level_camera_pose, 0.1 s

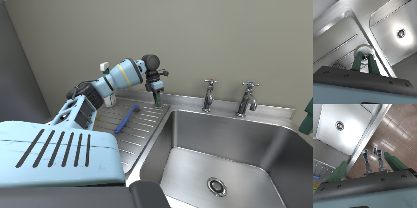R 230 88 77, 0 100 0, 42 0 -91, 110. L 8 252 591, 17 98 7, 42 -1 -91, 19. Camera 1227, 0 41 91, 100 0 0
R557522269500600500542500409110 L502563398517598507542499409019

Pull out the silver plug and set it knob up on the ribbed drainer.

L495568403517598507542499409000
